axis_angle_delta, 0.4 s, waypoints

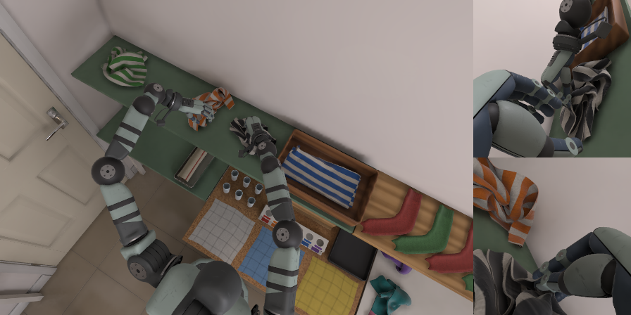R 682 207 486, 36 36 -86, 61 61 51, 0, tips 11 37 105, 19 41 105, 4 42 106, -11 38 102. L 565 338 569, 18 -33 -93, -45 81 -37, 37, tips 13 -15 105, 17 -64 106, 4 -65 105, -11 -65 102. Base. Camera 128 -4 1431, 39 17 -91, 51 -86 6

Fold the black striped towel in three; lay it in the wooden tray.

right position: -0.3 -0.3 2.5; rotation: -0.86 0.21 0.47 0.6; thumb: 0.6 3.4 -1.8; index: -0.4 -2.0 -1.0; middle: 0.1 -1.2 -0.7; ring: 0.0 0.0 0.0
left position: 0.0 -0.1 0.0; gripper: 3.7; thumb: 0.0 0.0 0.0; index: 0.0 0.0 0.0; middle: -0.1 0.0 0.0; ring: 0.0 0.0 0.0
base: 0.0 0.0 0.0
